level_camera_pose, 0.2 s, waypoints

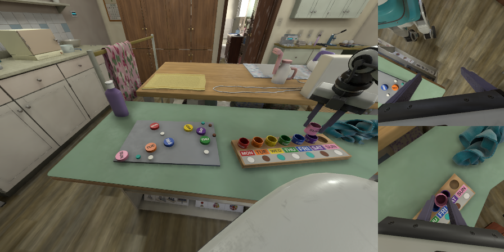R 505 326 387, 17 98 14, 64 0 -77, 39. L -392 179 39, 0 100 0, -85 0 -52, 128. Head -32 40. Camera 1363, 0 64 77, 100 0 0
R626582347517598514564500423039 L402545260500600500415500448128 E500500

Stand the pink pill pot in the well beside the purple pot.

R639582347517597514562500422036 E501501
